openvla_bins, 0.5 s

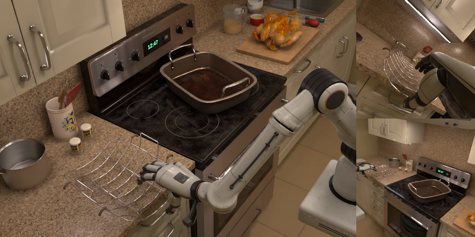R -76 260 1442, -39 46 79, -67 -73 9, 117, tips 21 -3 176, 30 136 178, 6 136 178, -18 137 173, -39 137 151. Camera 1126, -5 -80 -59

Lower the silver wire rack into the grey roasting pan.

128 129 129 127 127 129 219 128 128 128 128 128 128 128 128 128 128 128 128 128 128 128
